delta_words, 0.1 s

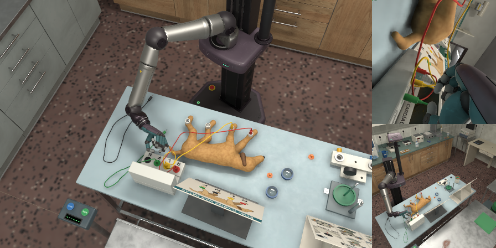R -240 1446 629, -3 28 -96, 99 -11 -7, 8, tips 18 30 107, 18 63 108, 6 44 74, -10 40 66, -21 39 59. Camera 1547, -6 88 47, 100 7 0

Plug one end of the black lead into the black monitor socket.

R left 13 up 8 away 38 tipaway 6 cw 1t500500500i500500500m500500500r500500500l500500500
